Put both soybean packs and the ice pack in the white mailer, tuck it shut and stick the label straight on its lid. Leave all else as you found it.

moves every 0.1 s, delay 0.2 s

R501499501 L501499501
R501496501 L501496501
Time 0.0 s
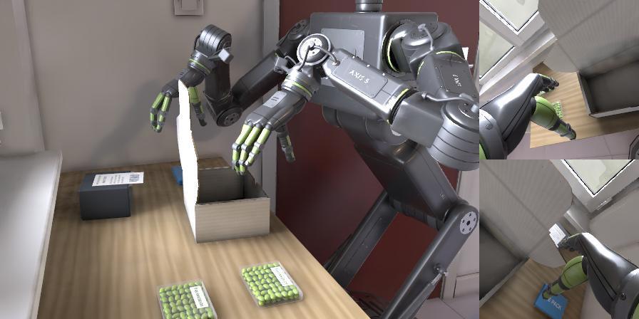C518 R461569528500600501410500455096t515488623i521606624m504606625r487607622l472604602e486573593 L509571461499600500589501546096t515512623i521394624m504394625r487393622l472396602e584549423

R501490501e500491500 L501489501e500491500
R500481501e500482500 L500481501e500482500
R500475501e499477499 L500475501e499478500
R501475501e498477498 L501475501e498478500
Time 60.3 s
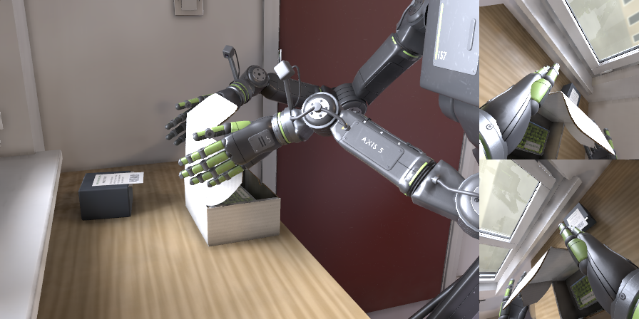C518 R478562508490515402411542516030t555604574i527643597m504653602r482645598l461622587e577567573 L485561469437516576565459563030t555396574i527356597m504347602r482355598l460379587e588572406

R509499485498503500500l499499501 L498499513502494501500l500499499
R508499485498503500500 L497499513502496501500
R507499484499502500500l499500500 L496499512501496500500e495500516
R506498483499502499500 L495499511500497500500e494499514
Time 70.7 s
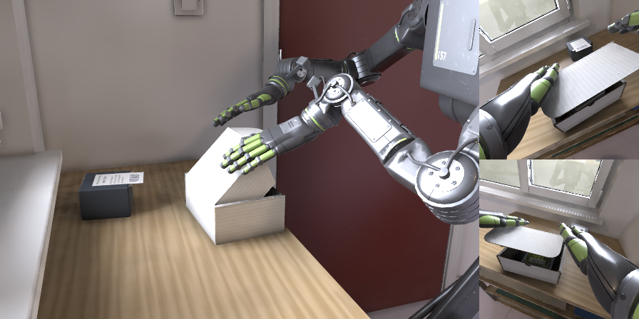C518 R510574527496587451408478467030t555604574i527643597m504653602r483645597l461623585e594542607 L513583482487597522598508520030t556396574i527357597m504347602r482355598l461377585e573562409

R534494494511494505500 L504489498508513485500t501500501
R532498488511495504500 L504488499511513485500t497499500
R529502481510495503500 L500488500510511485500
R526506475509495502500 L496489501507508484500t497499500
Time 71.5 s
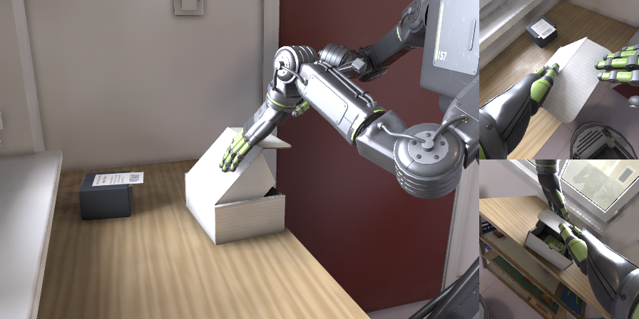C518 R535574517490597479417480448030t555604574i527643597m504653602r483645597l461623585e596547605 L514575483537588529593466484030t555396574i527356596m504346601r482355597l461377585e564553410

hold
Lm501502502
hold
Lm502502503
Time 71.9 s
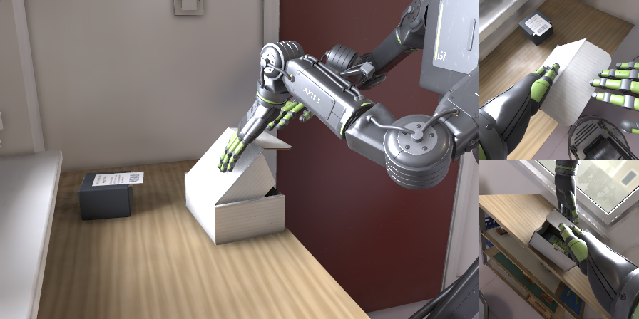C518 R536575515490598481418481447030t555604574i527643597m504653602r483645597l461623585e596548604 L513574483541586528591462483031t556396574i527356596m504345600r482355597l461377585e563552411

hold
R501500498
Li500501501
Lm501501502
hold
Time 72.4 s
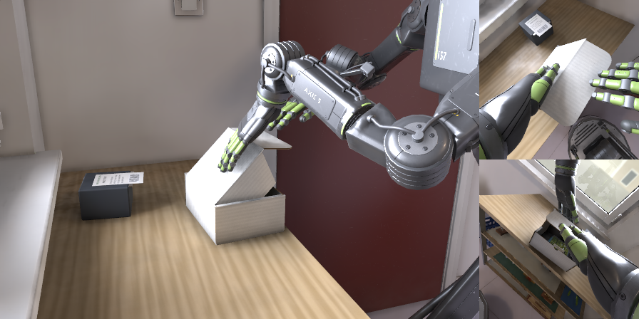C518 R536575514490598481418481447030t555604574i527643597m504653602r483645597l461623585e595549603 L513574483541587528591462483030t556396574i527356596m504346601r482355597l461377585e563552411

hold
R500503501500499500500 Lm501503503
R499507502 L502500501501499499500
R498513503500498500500 L503500502500498499500m501502501
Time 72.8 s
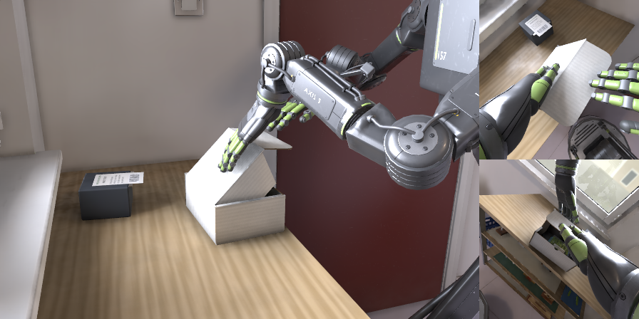C518 R536575514490598481418481446030t555604574i527643597m504653602r483645597l461623585e596548604 L513574483541587528591462483030t556396574i527357597m504346602r482355597l461377585e563552411

R497517503 L503501502500498500500m501500499
R496518501500499500500 L503501501
R495517498m500499501 L503501500m501499498
R493515496m500499502 L502500500500500499500m501499497
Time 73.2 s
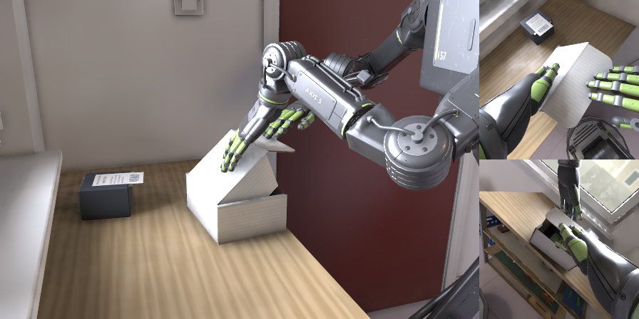C518 R535582516491598481419481444030t555604574i527643597m505653601r483645597l461623585e598549604 L514575484540587530592463485028t556396574i527357597m505349605r482355597l461377585e564553412

R492512495 L502500500m500498496
R492509495 L502500499m500497495
R492506495m499501499 Lm500497494
R493504496 L501500499m501496493
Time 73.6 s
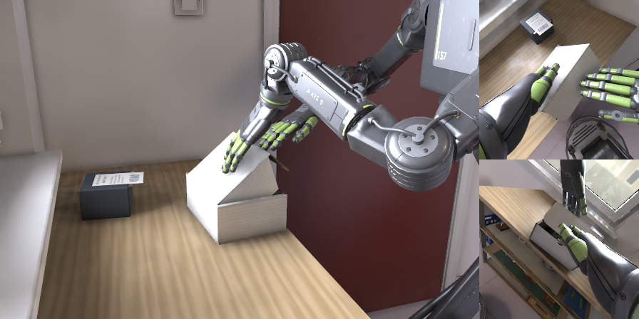C518 R532588515490598480419481444029t555604574i527643597m505652603r483645597l461623585e597553601 L514575485540586530591462486029t556396574i527357597m504348604r482355597l461377585e564553412

R494502496m499501499 Lm501496493
Rm499500500 Lm500498495
Rm499501499 Lm499501502r500501501
Rm499501498 Li501500500
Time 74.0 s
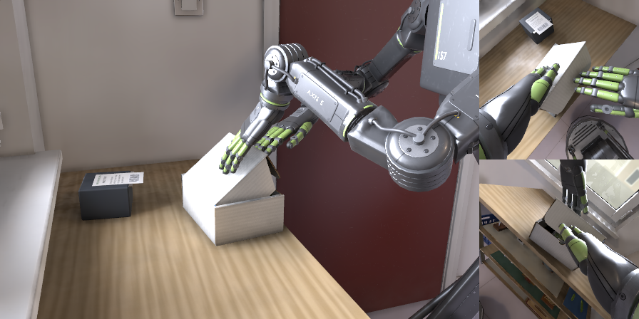C518 R528590513490598480419481444030t555604574i527643597m504654602r483645597l461623585e596555599 L514576484541586530591462486032t556396574i526356596m505343596r482354596l461377585e564554412

Lm500502504r501501502
Rm499501498 Li501500501
R499501499501499500500m499499501 L501500500500499500500m500501502r501502502
R497503498501498500500 L502500501500498500500i500501501m500502503
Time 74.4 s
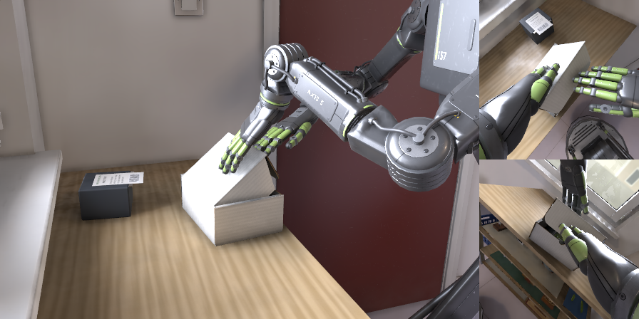C518 R528590513490598480419481444030t555604574i527643597m504654600r483645597l461623585e596555599 L514575484541586530591462486031t556396574i527356596m504344598r482354596l461377585e564553412

R496505496500497499500m500498502 L503501502501498499500i500499499m500503504
R496506494 L503501502501498499500i500500499m500504505
R497504493m502499501 L502501501i499500500m500504505r500502502
R498502494501499499500m502499501 Lm500504505r500502502
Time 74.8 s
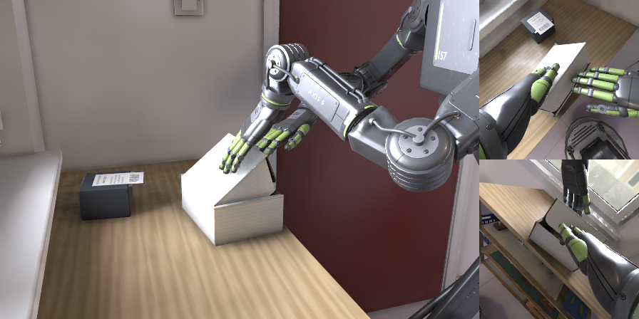C518 R527592513490597480421480442029t555604574i527643597m503653602r483645597l461623585e594555598 L514576485540586531592462488031t556396574i527356596m504345599r482355597l461377585e564554412

L502500500r500502503
Rm502500500 Lm501504505r500501502
Lm501504504
Rm501502499 Lm501503503
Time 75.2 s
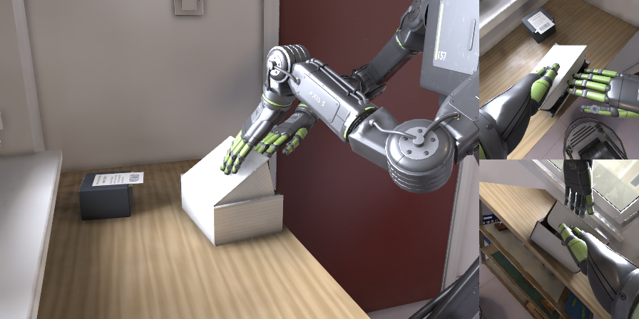C518 R526593511491598480421481442028t555604574i527643597m504650605r483645597l461623585e594556597 L514576486539586532592462489030t556396574i526356597m504346601r482356598l461377585e564554412

Lm501503503r501500500
R501500499m501504497 Lm501504504
R501501499m501504496 L503501500
R502503499 L504502500499501500500
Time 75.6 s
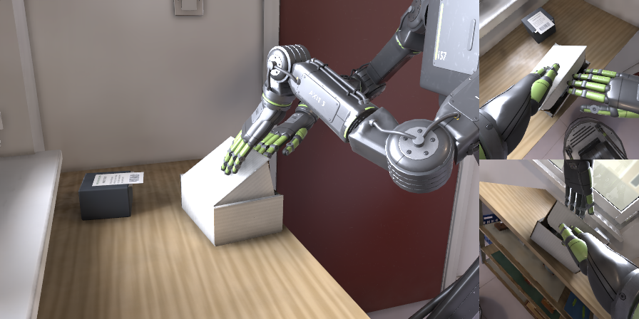C518 R526593511491598480421481441028t555604574i527643597m504650606r483645597l461623585e594556597 L515576486539586532592462489030t556396574i526356597m504346601r482356598l461377585e564554412

R503504499 L505505500498502501500m501504505
R504505500 L506508500495503502500
R505506500 L507510501492504504500m501505506
R505506501 L507512501489504506500r500501500
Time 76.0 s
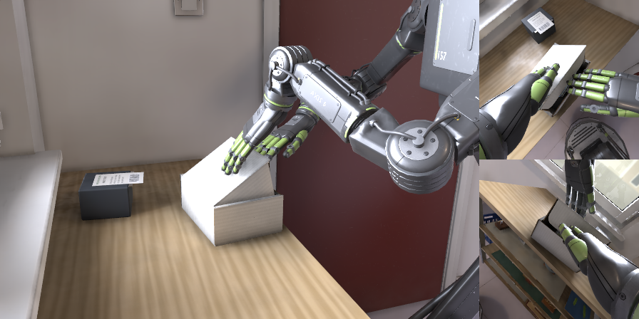C518 R527595511491598480421481441029t555604574i527643597m505652604r483645597l461623585e595557597 L515577486537588529593464489031t556396574i526356597m504345601r483355598l461377585e565555412

R505505501m500502497 L507514501488504506500r499500500e497497503
R506503502 L507515502489503506500e497497503
R507499504m499506492 L506515501492502505500m500506507e500501503
R510496508m499506492 L505515501494501505500
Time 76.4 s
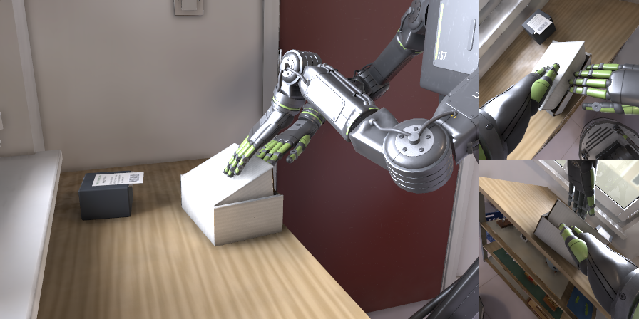C518 R529598512492598480421482441028t555604574i527643597m505650606r483645597l461623585e597556598 L517583486529595512596473490031t556396574i526356597m505345600r483355598l461377585e564554413

R514493514m499501498 L506517501494501507500m500506506
R508489516500500501500m500500499 L506518501494501507500m500504504
R493485515500501502500m500500499 L505516500496500504500m500504504
R477482513501501502500m500501499 L503514500498500501500m500504504
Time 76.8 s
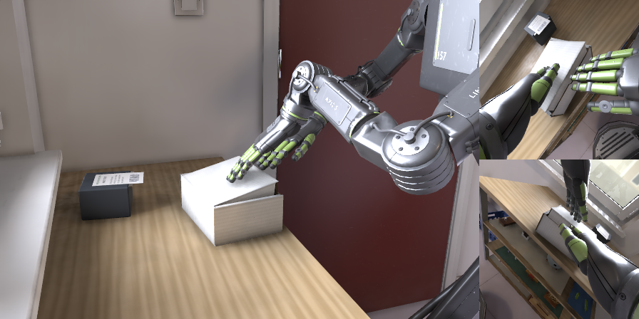C518 R533597517491598481421481441029t555604574i527643597m504652605r483645597l461623585e601550604 L518590486518598502598482490030t556396574i526356597m505347603r482355598l461377585e565556414

R464479512502501503500m500501499 L501512499
R458478510502502503500 L501506498499500499500
R457477510501502504500m500503496 L501500497
R457477510501502504500m500501498 L502492495500500498500
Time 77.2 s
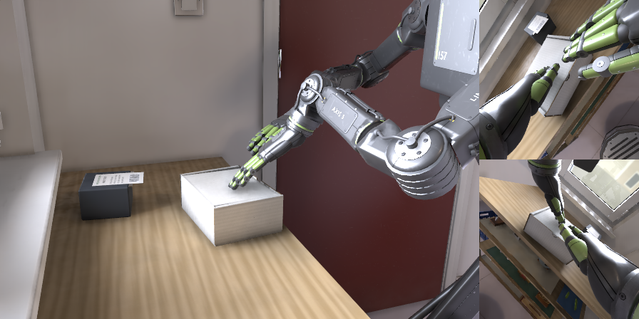C518 R521588523487598482421479442029t555604574i527643597m504651605r483645597l461623585e593546604 L519594487513599499599487491030t556396574i526356597m504347602r482355598l461377585e567558415

R457477510501502504500 L504484490501499499500
R462479509501502504500m500501499 L508481479503496502500
R472483507501502503500m500501499 L514487464505493507500m500497497
R483488503501501502500m500501498 L518495453507490511500m500496496e531506451
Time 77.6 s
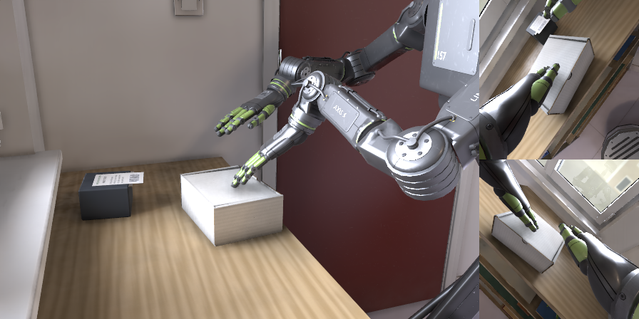C518 R501579528482597484421476444028t555604574i527643597m504650607r483645597l461623585e584545601 L520590484513599500599487492028t556396574i526356597m505351607r482355598l461377585e568557410

R493494500m500503496 L520498448508489512500m500496496e539504446
L518499452507490511500e540501452
L514499463505492509500e534498464
L509499477503495505500
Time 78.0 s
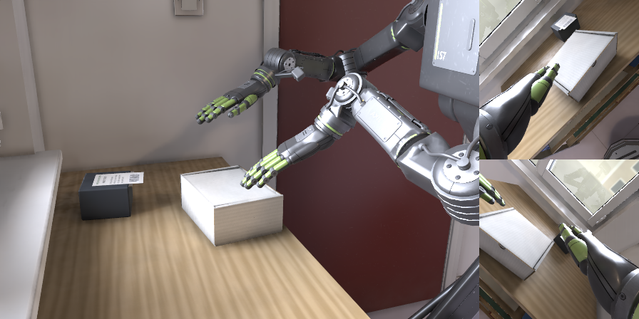C518 R495575530480597485421475445029t555604574i527643597m504652603r483645597l461623585e581545600 L527588464496599511600503506030t556396574i526356597m505347602r482355598l461377585e584559387

L504499491501498502500
R501500500 L501499498
hold
hold
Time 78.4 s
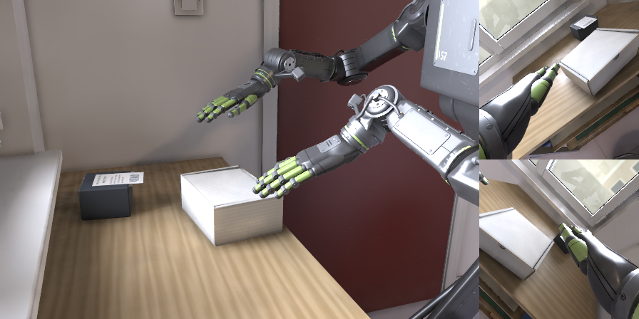C518 R495575530479597485420474445030t555604574i527643597m504654602r483645597l461623585e581545600 L530588456488598515599510513030t556396574i526356597m505347602r482355598l461377585e590558382

Rt502499500i500499501m500499500
Rt518483510i498492509m500494506r500498502
Rt522455528i496479519m500480515r501491509l501497503
Rt503427543i495471522m500472518r503482515l505492509
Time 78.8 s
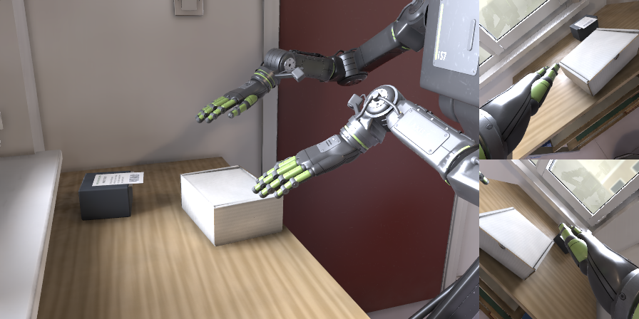C518 R495575530479597485420474445031t561600577i526641600m504652603r483645598l461623585e581545600 L530588456488598514599510513030t556396574i526356597m505347602r482355598l461377585e590559382

Rt460413540i496472517m500462516r504471519l509486514
Rt445431523i498482509l510484513
Rt454458505m500485504r502483508l506490507
Rt477479497r501491503
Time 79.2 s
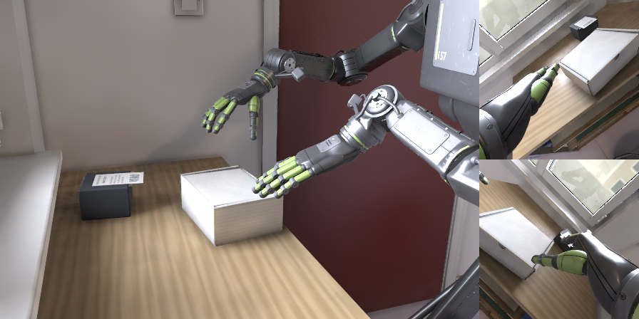C518 R495575530479597485420474445087t540508626i521608623m504611625r487616618l469609599e581545600 L530588456488598514599510513030t556396574i526356597m505347602r482355598l461377585e590559382

Rt490491497l501499501
R499499499500501501500t496510500i500490501m500488500r500487500l501492505
R494499497500502502500t498515501i500488501m500487499r500487500l501491505
R487500493499504503500t499514500i500487500m500490499r500488500
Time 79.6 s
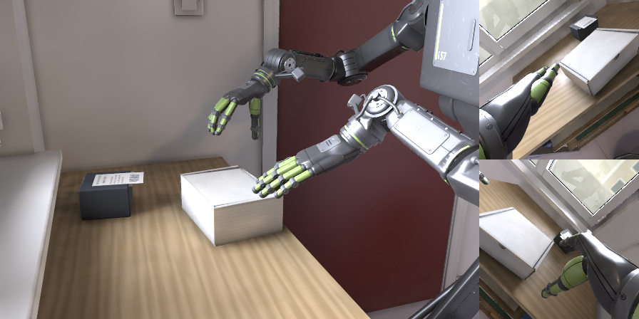C518 R494575530479597485420474445096t516492624i521603625m504604626r487604622l471603603e581545599 L530588456488598514599510513030t556396574i526356597m505347602r482355598l461377585e590559382

R477500489498507505500t500511500i500488500m500488500r500487500l501492503
R468501486498510506500t500513500i500488500m500488500r500488500l501492503
R462501484497512507500t500514500i500487500m499488500r500488500l500482502
R459501482497512509500t500512500i500488500m499488500r500488500
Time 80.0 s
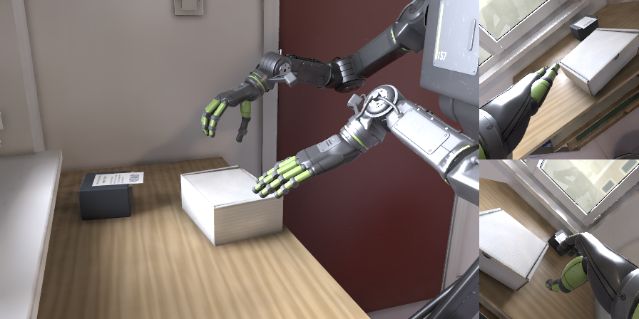C518 R484576526471595485417468455061t515510624i521585625m505587625r487586621l472591608e576551592 L530588456488598514599510513030t556396574i526356597m505347602r482355598l461377585e590559382

R458501482497513509500t500509500i500488500m500488500r500488500l500490499
R458501482497513509500t500501500i500495500m500490500r500495500l500496500
R457502483497513509500t500502500i500496500m500495500r500495500l500496500
R458505484498511508500t500500499i500499500m500501500
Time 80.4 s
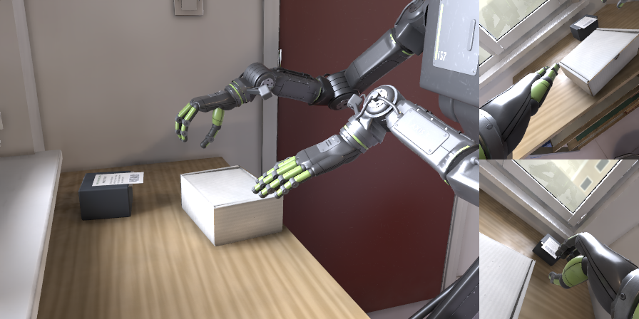C518 R465577518458590487414456473035t515522624i521571625m504572625r487573622l472575609e568560574 L530588456488598514599510513030t556396574i526356597m505347602r482355598l461377585e590559382

R460511487498509506500t500505499i500496500m500500499
R463516489499506505500t500501500i500499500m500499500
R469518493500503503500t500504500i500498500m500497500
R476516496t500500501i500501500m500499501
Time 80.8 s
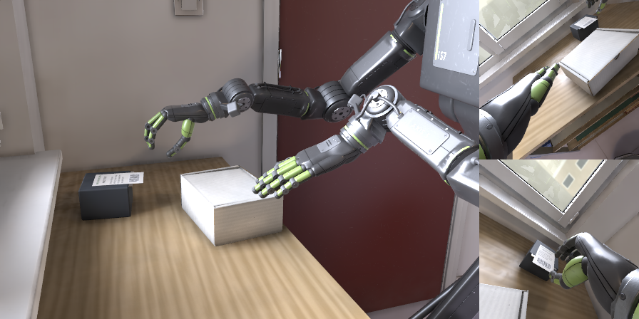C518 R447582512449586491416448485030t515524624i521568625m504571625r487570622l472572609e560561555 L530588455488598514599510513030t556396574i526356597m505347602r482355598l461377585e590559382

R484512498500501501500
R492506500
R497501501
R500499501
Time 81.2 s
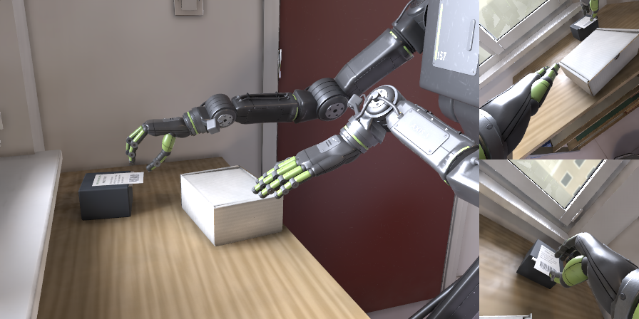C518 R439588511448585492416448486030t515525625i521569625m504570626r487570622l472572609e555558547 L530588455488598514599510513030t556396574i526356597m505347602r482355598l461377585e590559382

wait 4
R502498501
hold
hold
R501499501
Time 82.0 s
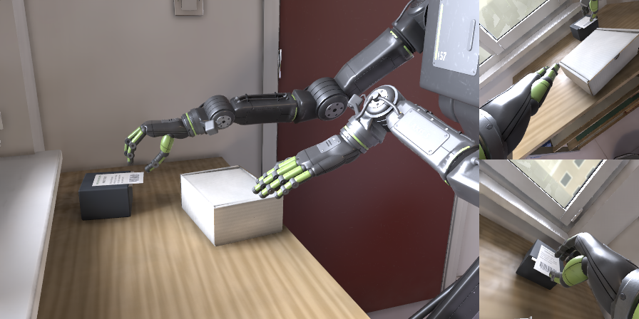C518 R439588511448585492416447486030t515524625i521569625m504570626r487570622l472572609e555558547 L530588455488598514599510513030t556396574i526356597m505347602r482355598l461377585e590559382

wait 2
R502503501
R503508501
R503513500
R501515500
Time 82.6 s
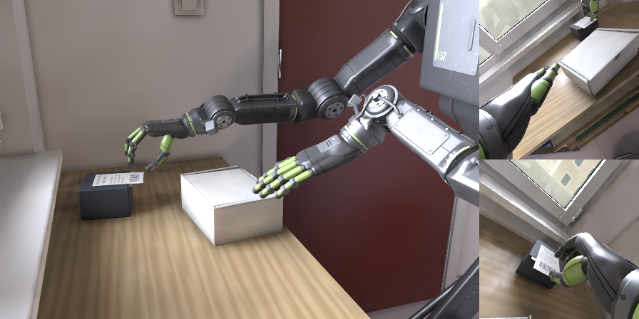C518 R439590511448585492416447486030t515524625i521569625m504570626r487570622l472572609e555558547 L530588455488598514599510513030t556396574i526356597m505347602r482355598l461377585e590559382

R497511500
R492505499
R492501499
R494499499
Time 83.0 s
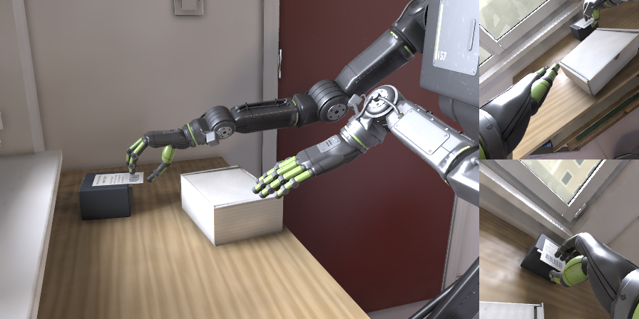C518 R438596511448585491416447486030t515524625i521569625m504570626r487570622l472572609e554557543 L530588455488598514599510513030t556396574i526356597m505347602r482355598l461377585e590559382

hold
hold
hold
Rt500506500i500495500m500494500r500495500l500495500
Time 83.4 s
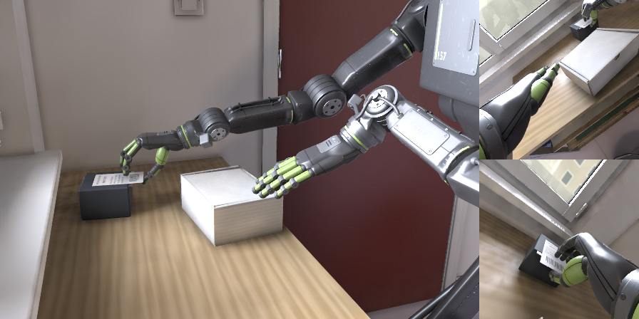C518 R435596510448585491416447486030t515524625i521569625m504570626r487570622l472572609e552555542 L530588455488598514599510513030t556396574i526356597m505347602r482355598l461377585e590559382

hold
R500499500t500506500i500495500m500494500r500495500l500495500
Rt500505500i500495500m500494500r500495500l500495500
R501498500t500505500i500495500m500494500r500495500l500495500
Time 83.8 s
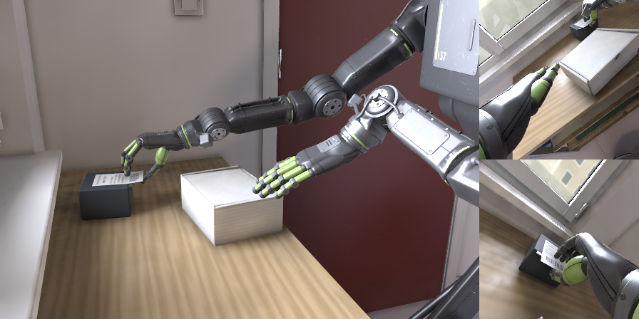C518 R435596511448585492416447486020t515529625i521565625m504565626r487565622l472568609e552555542 L530588455488598514599510513030t556396574i526356597m505347602r482355598l461377585e590559382

Rt500505500i500494500m500494500r500495500l501495500
Rt500506500i500494500m500499500r500495500l501495500
Rt500506500i500494500m500499499r500495500l500495500
Rt500507499i500499499r500495500l500495500
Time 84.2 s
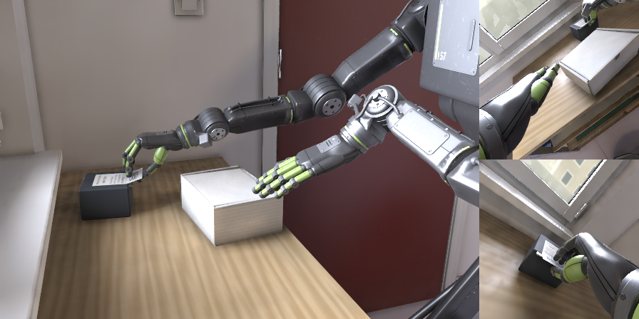C518 R435596510448585491416447486009t515535625i521559626m504559627r487559622l472562609e552555542 L530588455488598514599510513030t556396574i526356597m505347602r482355598l461377585e590559382

Rt500505498i500496498m500497499r500494500l500493500
Rt501507497i500493497m500496499r500498499
Rm500496499r500497499
hold
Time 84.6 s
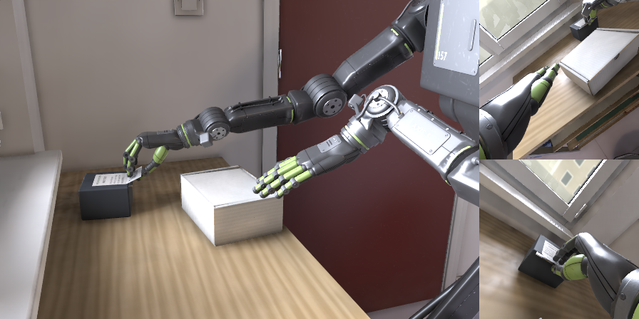C518 R435595510448585491416447486004t515539624i521557625m504558626r487555622l472554609e552555542 L530588455488598514599510513030t556396574i526356597m505347602r482355598l461377585e590559382

Rt500505499i499494499
R502501501t500505498i499493498m501497499r501497499
Rt501507498
Ri499492497m500496498
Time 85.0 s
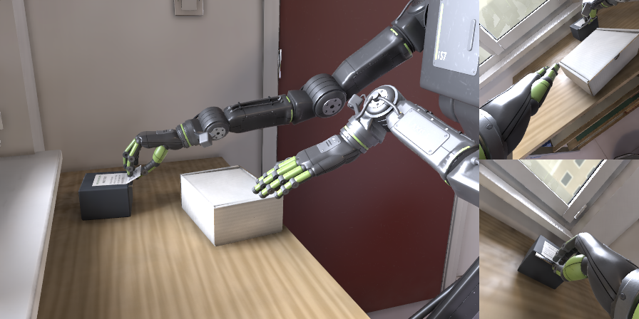C518 R435595510447585491417447486001t515541624i521556626m504557625r487554622l472552609e552555542 L530588455488598514599510513030t556396574i526356597m505347602r482355598l461377585e590559382

R502501501t501508497r500497499
R502500501t501510497i499491497
R501499501r501496498
R501498501
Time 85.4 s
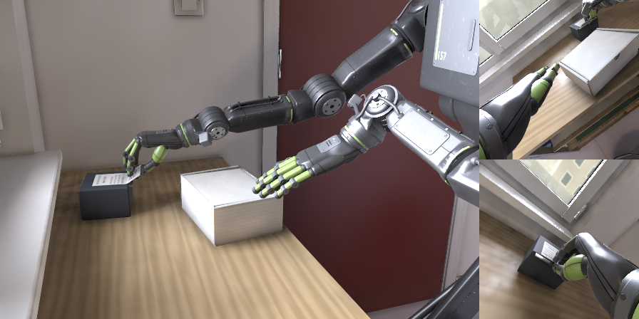C518 R435595510447585491416447486000t515541623i521555625m504556625r487554622l472552609e552555542 L530588455488598514599510513030t556396574i526356597m505347602r482355598l461377585e590559382

R501498501i500491496
R501497501m501496499l500499500
R501496501t501510496r500497499
R501495500m500497499
